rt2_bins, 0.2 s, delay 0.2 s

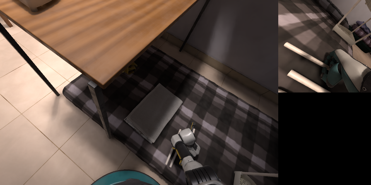R 285 -512 121, 0 0 -100, -72 -69 0, 0, tips 18 36 105, 20 58 106, 6 45 62, -10 43 56, -20 38 54. Base. Head -17 32. Camera 314 -30 1018, 44 -25 -86, -26 -96 15

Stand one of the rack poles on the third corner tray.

0 128 128 143 128 128 128 255 128 128 128 128 128 128 128 128 128 128 128 128 128 128 128 128 128 128 128 128
